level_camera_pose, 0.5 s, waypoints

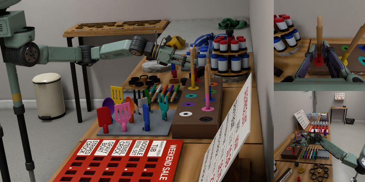R 195 515 1908, 92 33 -20, -21 0 -98, 20. Base. Camera 655, -3 31 95, 100 8 0
R549629727592533480479500402020 B500500500

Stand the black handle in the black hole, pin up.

R530630728580560493462541417020
